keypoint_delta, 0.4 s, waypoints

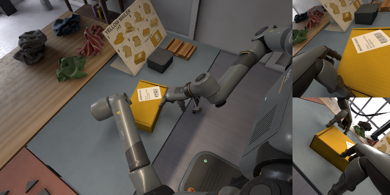R 54 712 412, -6 100 2, -94 -6 34, 65, tips 17 -9 123, 29 101 125, 6 44 75, -13 40 67. L -162 722 401, 32 95 -5, 31 -15 -94, 65, tips 18 11 122, 28 -97 126, 6 -43 75, -13 -41 67. Base. Camera 794, -8 83 55, 100 10 0

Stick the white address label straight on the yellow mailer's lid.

R515508496469506510480489506t500500500i500501500m500500500r500500500 L502506499495502515504496488t500488503i500506501m500500500r500500501 B500500500
